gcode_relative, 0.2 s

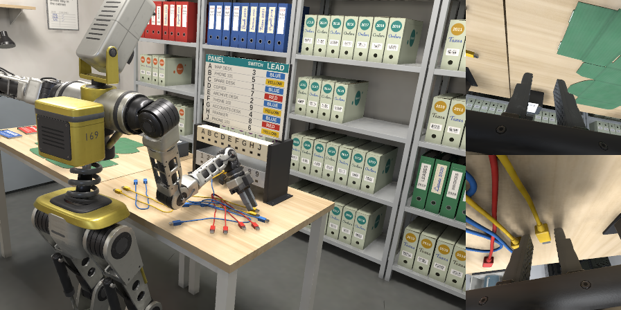R 444 -344 22, 2 -57 -82, 100 3 0, 29. L 379 379 185, 49 -9 -87, 18 98 0, 29. Base. Camera -805 -940 647, 84 46 -30, 50 -86 7

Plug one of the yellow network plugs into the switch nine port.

T1 G91 G1 X0.3 Y-0.3 Z-2.7
